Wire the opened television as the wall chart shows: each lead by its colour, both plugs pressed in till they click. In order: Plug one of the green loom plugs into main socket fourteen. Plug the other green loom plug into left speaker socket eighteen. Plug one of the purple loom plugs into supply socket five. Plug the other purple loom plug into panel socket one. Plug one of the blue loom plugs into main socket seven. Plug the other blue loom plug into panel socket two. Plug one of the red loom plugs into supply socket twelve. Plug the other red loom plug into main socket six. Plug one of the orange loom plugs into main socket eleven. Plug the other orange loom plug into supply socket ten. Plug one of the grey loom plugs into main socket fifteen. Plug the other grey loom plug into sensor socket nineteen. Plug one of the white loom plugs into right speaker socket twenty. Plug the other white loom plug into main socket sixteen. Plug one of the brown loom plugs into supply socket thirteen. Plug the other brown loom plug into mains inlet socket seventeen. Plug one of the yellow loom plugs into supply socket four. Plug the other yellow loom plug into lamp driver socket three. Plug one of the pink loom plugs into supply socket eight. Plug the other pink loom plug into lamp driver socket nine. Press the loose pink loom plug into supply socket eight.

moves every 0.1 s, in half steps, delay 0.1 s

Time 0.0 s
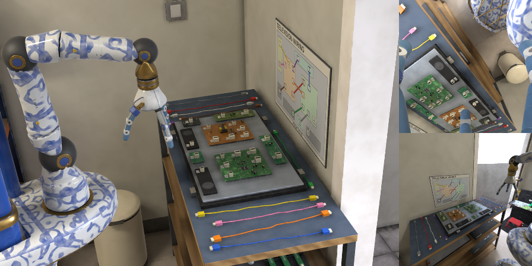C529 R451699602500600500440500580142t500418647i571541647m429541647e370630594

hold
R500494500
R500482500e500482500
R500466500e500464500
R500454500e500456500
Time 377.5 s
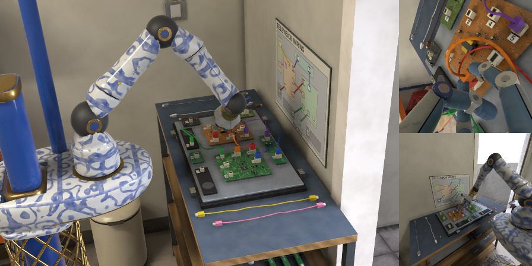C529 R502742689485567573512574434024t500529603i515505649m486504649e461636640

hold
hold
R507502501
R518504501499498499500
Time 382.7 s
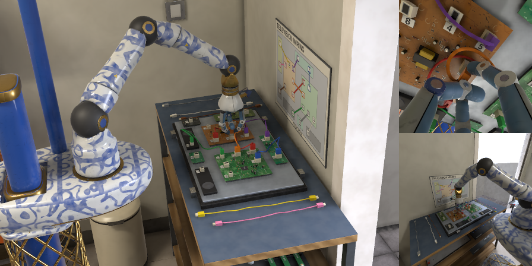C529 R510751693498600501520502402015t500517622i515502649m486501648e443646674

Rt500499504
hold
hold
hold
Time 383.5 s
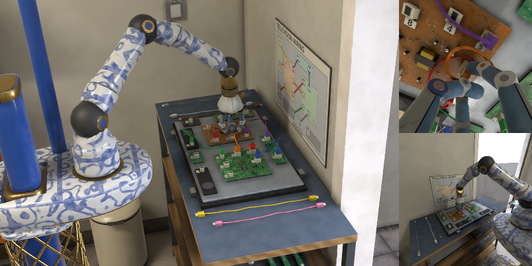C529 R509751692501600509517508402015t500517626i515502649m486501648e443643671

R499512499503506497500
R500512500
R500514500500494497500
R499514499501488496500
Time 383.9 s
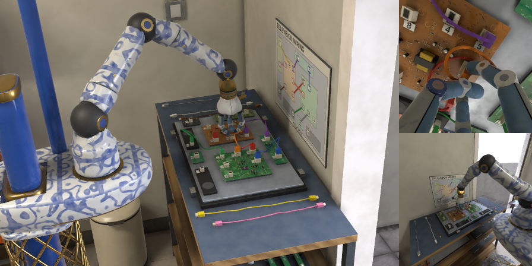C529 R509752692503599510515510402015t500517626i515501648m486501648e443642671

R499514499
R501516499499498501500
R503516500498504509500
R503516500496510513500
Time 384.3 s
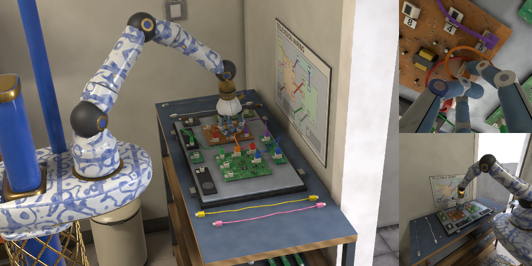C529 R509752692503599511519510402015t500517626i515501648m486501648e443642670

R503518500498508509500
R500518500499502501500
R499514499503494494500
R497516500502492491500
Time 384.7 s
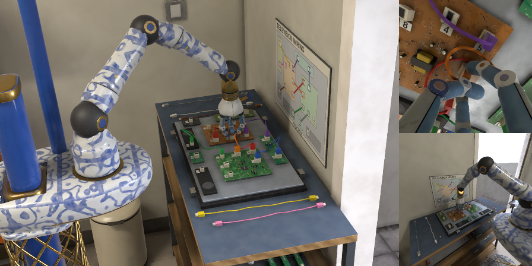C529 R510754692501599510517510402015t500518625i515501648m486501648e445644671

R497516500500496497500
R500516500497502503500
hold
hold
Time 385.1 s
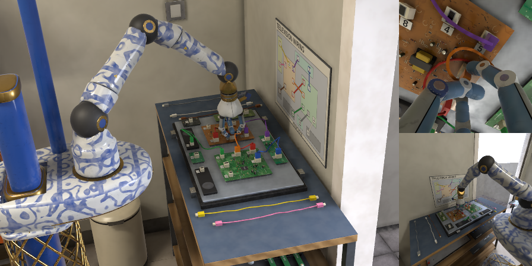C529 R510754692502599510518510402015t500518625i515501648m486501648e445644671

R500510500
R499508501
R499508501
R500508500
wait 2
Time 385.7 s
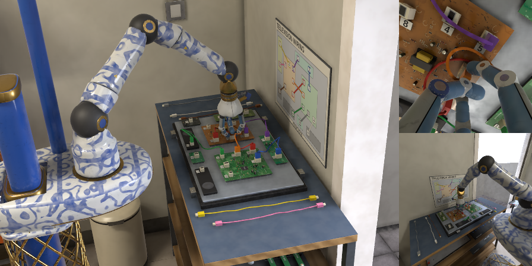C529 R510754692502599510518510402016t500518624i515502648m486502648e444644671

Rt500508489i508505499m492505499
hold
R500508500i508505499m492505499
Rt500504493i509506500m491506500
Rt500502494i506507500m494507500
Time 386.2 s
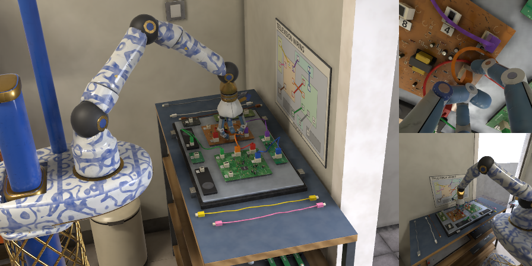C529 R510755692501600510518509402031t500526614i522506647m479506647e445644671

Rt500502494i503506500m497506500
Rt500501495i500505500m499505500
Rt500501495
Rt500500495m500502500
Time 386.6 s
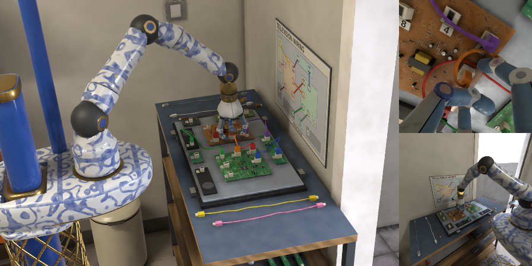C529 R510755692501600510518509402040t500528607i526512647m475512647e445644671

Ri499501499
hold
hold
R500496494
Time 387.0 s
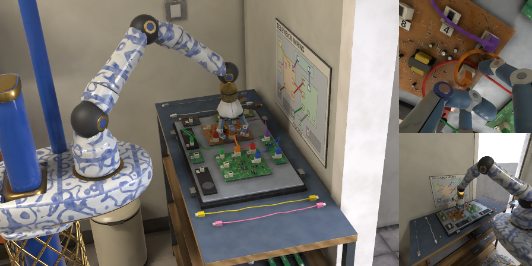C529 R510755692501600510518509402041t500528602i524514646m475514647e445644671

R502488489
R503476481
R503464476
R503442473e485472484
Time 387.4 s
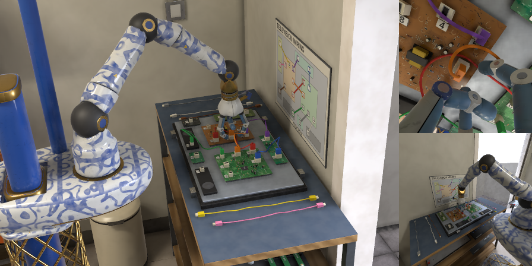C529 R510750689502599510518509402041t500528602i524514646m475514647e444641669

R503426476
R502412489500496500500
R503404500500490497500
R503412508498486493500
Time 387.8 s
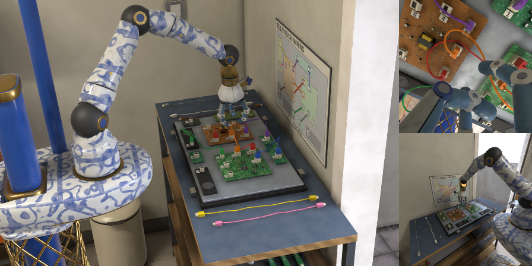C529 R511731686503599510521510403041t500528602i524514646m475514647e438632663

R502430515500484492500
R502454518498486493500
R502472515498488493500
R502486510
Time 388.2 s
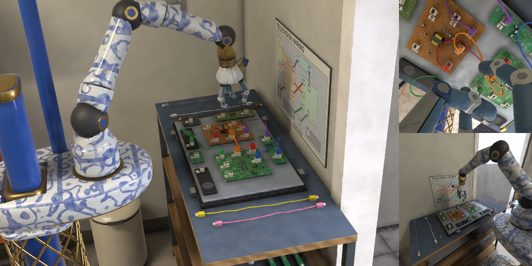C529 R512720689507599510531507405041t500528602i524514646m475514647e434629661

R500496503500498500500
hold
hold
hold
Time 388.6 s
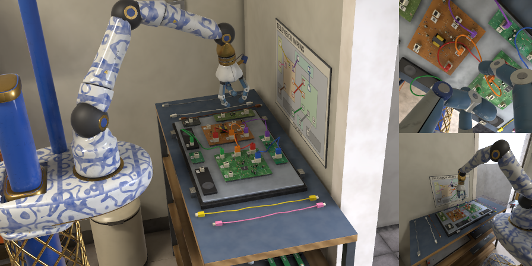C529 R512719690508599510533507406041t500528602i524514646m475514647e434628661

B500504500
B500512500
B500520500
B500528500
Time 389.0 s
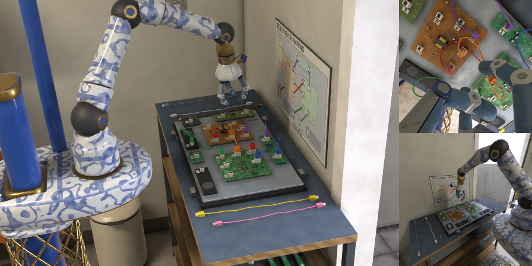C529 R511719694508599510533507406041t500528603i524514646m475514647e433628666

B501535500
B501540500
B500543500
B500546500
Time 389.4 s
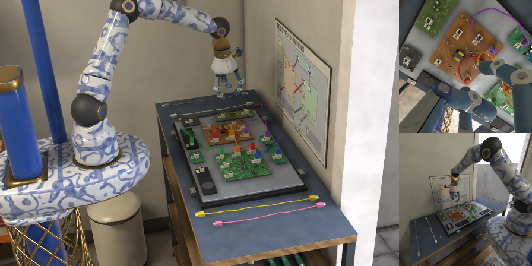C529 R508719709508599510533507406041t500528602i524514646m475514647e430628678

B501547501
B501545501
B500542500
B500538500
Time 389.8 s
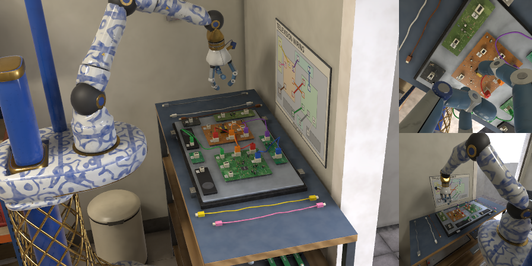C529 R504719729508599510533507406041t500528603i524514646m475514647e426628698

B500533500
B500526500
B500518500
B500509500
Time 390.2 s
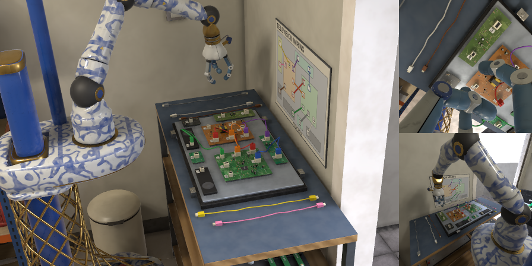C529 R501719742508599510533507406041t500528602i524514646m475514647e423628712

hold
hold
hold
hold
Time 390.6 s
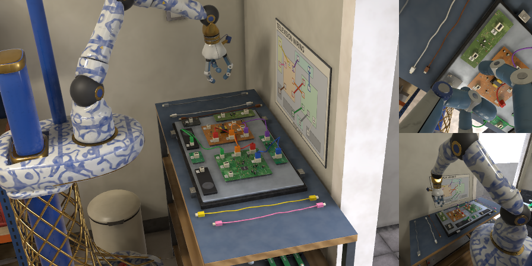C529 R500719743508599510533507406041t500528602i524514646m475514647e422628714

hold
R500500500
R503500508498492496500
R508500518498484490500
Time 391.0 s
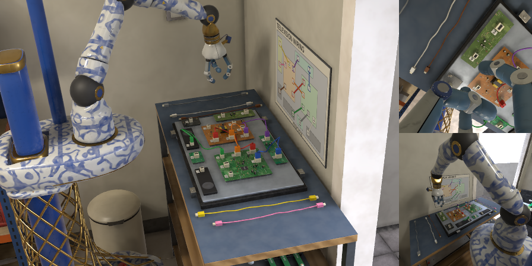C529 R501719743508599510534507406041t500528602i524514646m475514647e422628714

R513500533496472483500
R518502549495458476500
R524504565490448469500
R530506574486442465500
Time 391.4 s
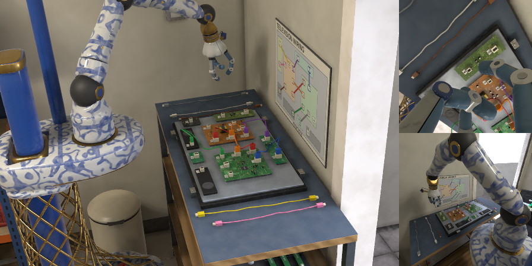C529 R505719754523597510561494421041t500528602i524514646m475514647e421630718

R532510581484440464500
R533512585481440464500
R532512584479444464500
R533512582476446464500
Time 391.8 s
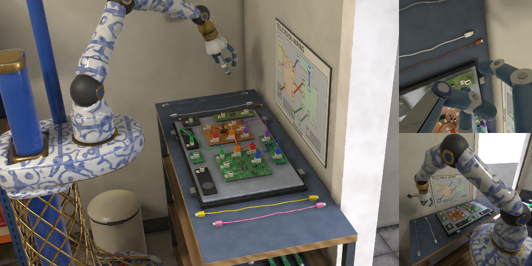C529 R512722770540591511583469453041t500528602i524514646m475514647e421635723

R532516578474450466500
R529524572477456468500
R524538560480466474500
R519548547485474481500
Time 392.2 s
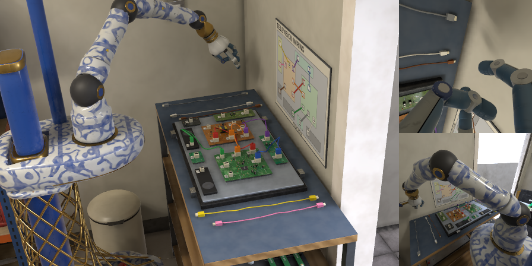C529 R519726786556582513583444491041t500528602i524514646m475514647e421646733

R514560538491482486500
R514568529493488490500
R511570526494490492500
R511568524494492492500
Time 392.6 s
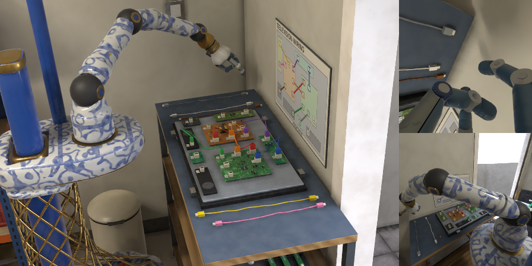C529 R523742795562577513577437507041t500528603i524514646m475514647e424662741

R509562522495492493500
R508554518497494494500
R505538513498496496500
R503522508497496497500
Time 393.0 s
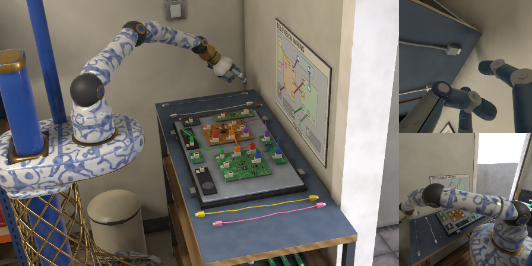C529 R524753799565575513574434512041t500528602i524514646m475514647e425671744

R501510501499498499500
R500502500
hold
hold
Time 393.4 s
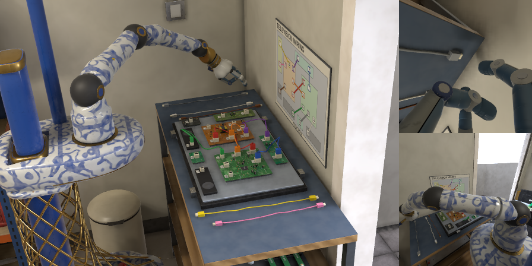C529 R525755800565575514573433514041t500528602i524514646m475514647e426675744

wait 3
R500498500
hold
hold
R500500500
hold
R500504500
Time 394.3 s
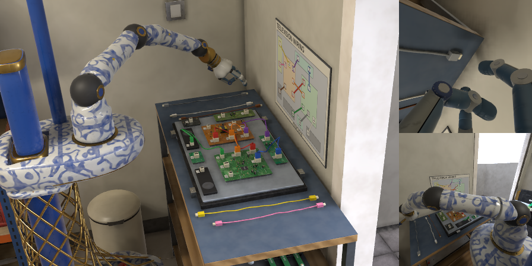C529 R525754800565575514573433514041t500528602i524514646m475514647e426675744

R500514500
R500526500
R501538499500500503500
R501542499
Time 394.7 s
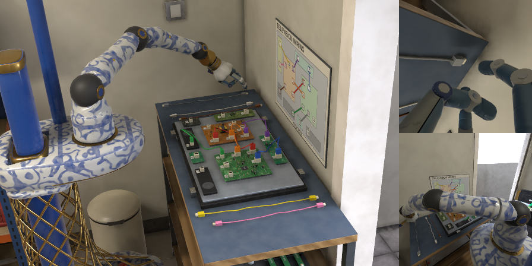C529 R525760800564575513574434514041t500528603i524514646m475514647e427678745

R500536500
R497526500500500500500
R500514500
R500506500
